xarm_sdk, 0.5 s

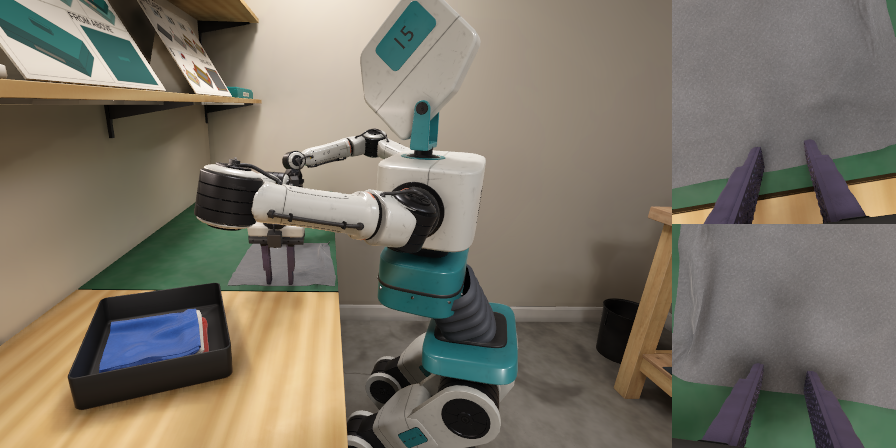R 489 -128 16, -7 18 -98, 92 39 0, 44. L 380 131 16, 8 -19 -98, -92 -38 0, 44. Base. Camera -77 876 443, 36 -88 -31, -92 -39 2
right.set_servo_cartesian([489.0, -128.1, 15.8, 179.8, -11.5, 112.9])
right.set_gripper_position(292)
left.set_servo_cartesian([380.5, 131.4, 15.6, 179.9, -11.7, -67.5])
left.set_gripper_position(291)
base.move(0.0, 0.0, 0.0)

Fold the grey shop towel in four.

right.set_servo_cartesian([488.9, -126.8, 11.7, 179.9, -11.8, 112.9])
right.set_gripper_position(239)
left.set_servo_cartesian([380.6, 131.3, 11.5, 179.9, -11.6, -67.4])
left.set_gripper_position(238)
